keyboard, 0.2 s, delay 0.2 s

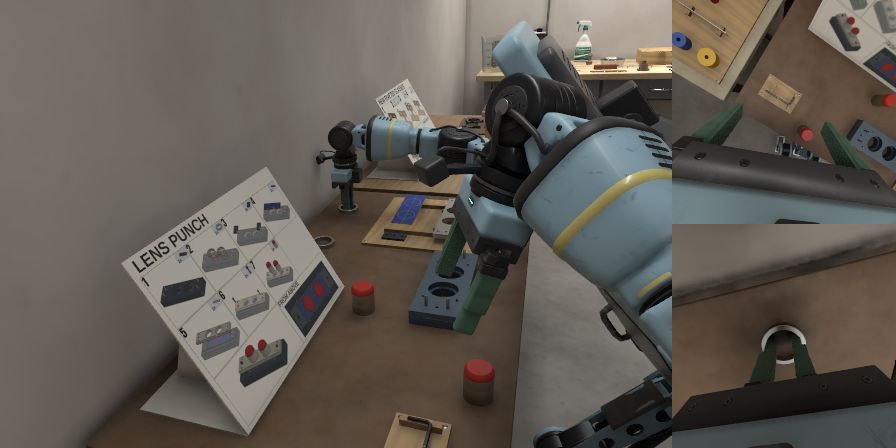R -3 549 1379, 1 100 2, 35 -2 94, 22. L 113 311 500, -34 94 2, 2 -1 100, 110. Base. Camera 556, -3 40 92, 100 7 0

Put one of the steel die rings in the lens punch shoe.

R> d1 r34 s5 z2
